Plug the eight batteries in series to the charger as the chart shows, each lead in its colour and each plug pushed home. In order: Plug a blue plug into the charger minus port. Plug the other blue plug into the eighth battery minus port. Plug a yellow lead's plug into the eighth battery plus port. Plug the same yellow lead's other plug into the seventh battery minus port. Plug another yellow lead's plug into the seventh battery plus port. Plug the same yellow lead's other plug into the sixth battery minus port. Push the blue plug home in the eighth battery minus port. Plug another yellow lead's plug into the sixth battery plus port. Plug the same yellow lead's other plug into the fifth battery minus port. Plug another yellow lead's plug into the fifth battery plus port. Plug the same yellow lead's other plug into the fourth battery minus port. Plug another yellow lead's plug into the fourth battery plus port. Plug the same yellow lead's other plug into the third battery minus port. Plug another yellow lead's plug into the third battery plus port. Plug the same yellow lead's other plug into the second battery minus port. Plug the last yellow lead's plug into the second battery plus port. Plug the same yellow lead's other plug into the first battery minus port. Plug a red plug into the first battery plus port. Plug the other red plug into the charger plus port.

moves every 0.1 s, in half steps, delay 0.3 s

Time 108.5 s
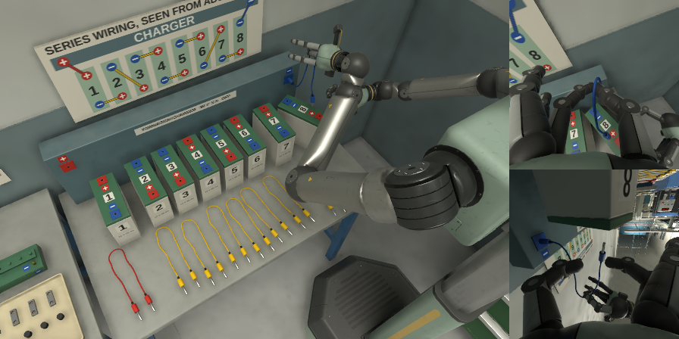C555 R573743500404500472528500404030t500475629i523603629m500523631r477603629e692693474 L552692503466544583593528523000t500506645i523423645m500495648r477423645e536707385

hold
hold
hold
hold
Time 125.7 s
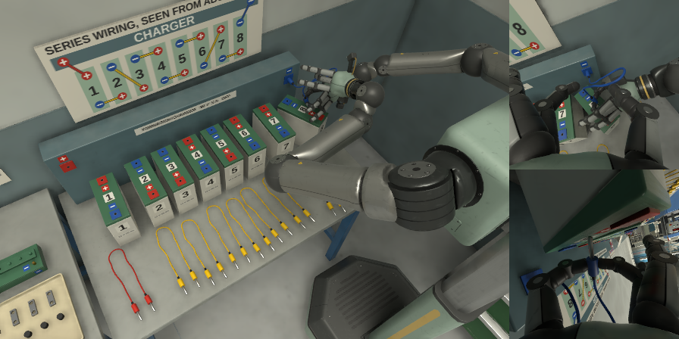C555 R550745498413541473519477405010t500483628i523578645m500511630r477578645e674679482 L564706490466545583593528523044t500532645i523398629m500470647r477398629e522694384

R539498440505500521500
R540502439507500522500 L504502493t500497500m500502500
R540506436507500525500 L509510476498500496500t500494500m500506500
R540504436507500525500 L514518456498500490500
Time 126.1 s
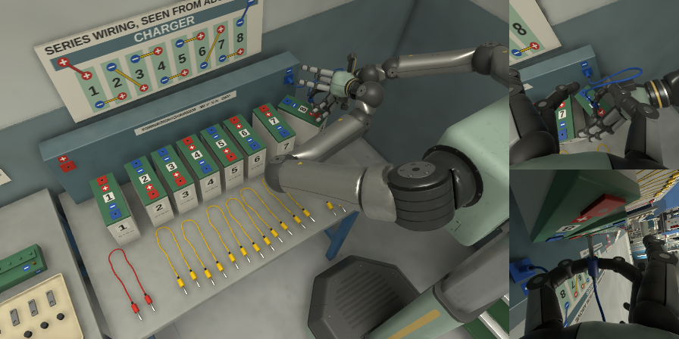C555 R554739491410534474520481404010t500483628i523578645m500511630r477578645e683678483 L564706490466545583593528523044t500532645i523398629m500470647r477398629e521694384

R540506433507500522500 L523530434497498486500t500494500m500506500
R539504435507502522500 L528538420495498485500t500497499m500504499
R539506435507502522500 L531540414494498483500t500491498i500503503m500512497r500503503e468458490
R539506438507502522500 L531544411491498483500t500498499i500499500m500502499r500499500e473460491
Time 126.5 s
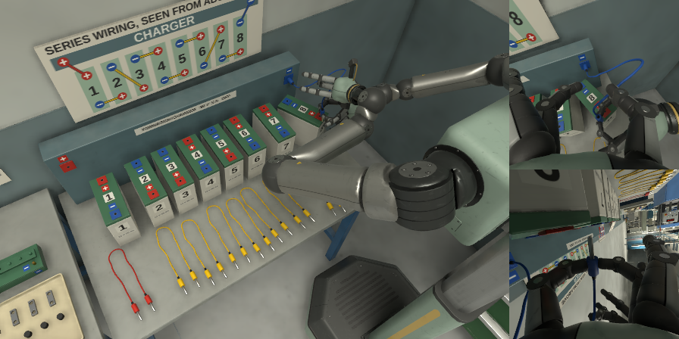C555 R563740478405519476523489403010t500483628i523578645m500511630r477578645e695685478 L566710483468548582594524523035t500527645i523398629m500475647r477398629e520693382

R532510451506502520500 L532544410489498482500t500494499i500502502m500507498r500502502e477458504
R524514468505502515500 L533544411491498481500t500501501i500499499m500496502r500499499e488458510
R513510482502500510500 L531546414489498482500r500499499e489464512
L525548425491498483500t500503501e496476507
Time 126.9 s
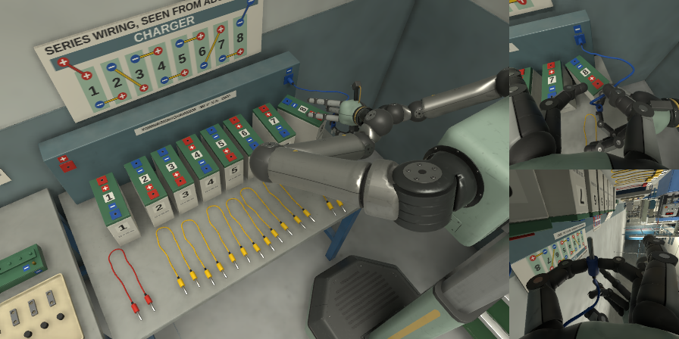C555 R571741464403505478522498402010t500483628i523578645m500511630r477578645e704691472 L571719465472555579596514524023t500522644i523398630m500482645r477398630e512681383

L513542466i500497497m500498500e498516487
L500532503497498497500e503558470
L496520507e504556469
L499506501e502530483
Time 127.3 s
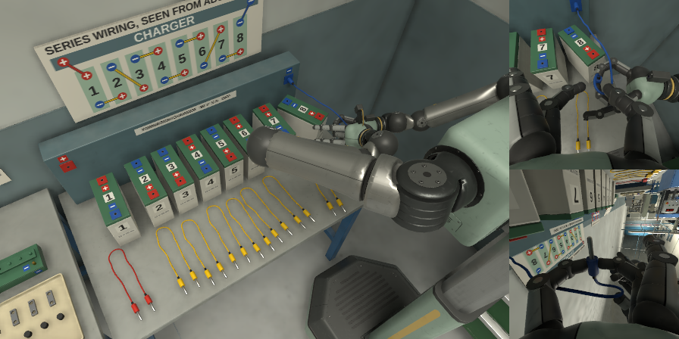C555 R574742462402500479521501402010t500483628i523578645m500511630r477578645e706695469 L576729450478562575597503526027t500523645i523400631m500479647r477399631e510670386

Le501510493
hold
hold
R500500497 L501500496t500499500
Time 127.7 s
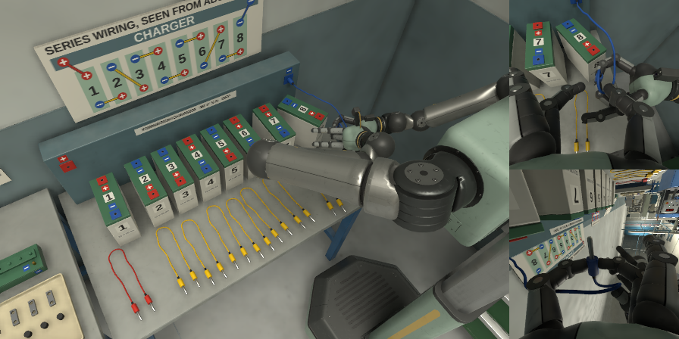C555 R573743462402500479521500402010t500483628i523578645m500511630r477578645e706695469 L576732452478564574596503526028t500524645i523399631m500479646r477399631e510677383

hold
hold
L505514507500502506500
L509528519500502511500
L511534524502500513500
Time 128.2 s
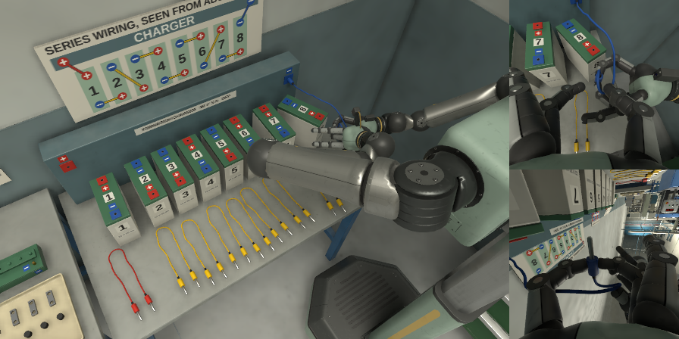C555 R573743462402500479521500402010t500483628i523578645m500511630r477578645e706695469 L576732452478563574596503526028t500524645i523399631m500479646r477399631e510677383

L509528519500500511500
L507516510
L503508500500500503500
Lt500501500
